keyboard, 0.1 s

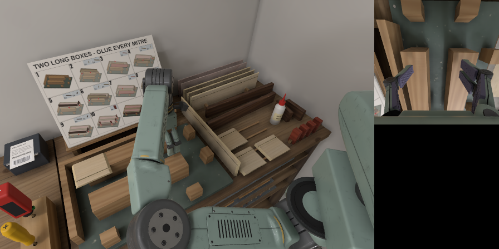R -79 565 475, -1 100 0, 50 0 -86, 101. Base. Camera 693, -1 71 70, 100 1 0

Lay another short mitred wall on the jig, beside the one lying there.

> d23 f1 w9
